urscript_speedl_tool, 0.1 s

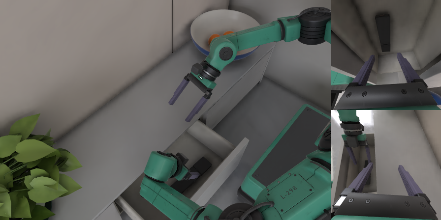R 36 734 534, -56 72 -42, -60 0 80, 76. L 59 872 394, 38 85 36, -68 0 73, 66. Camera 1069, -2 81 59, 100 2 0

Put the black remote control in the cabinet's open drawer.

speedl(in_tool([0.000, 0.000, 0.000, 0.00, 0.00, 0.00]), a=5) # right
rq_move(13) # right
speedl(in_tool([-0.130, -0.001, -0.203, 0.00, 0.00, 0.00]), a=5) # left
rq_move(25) # left
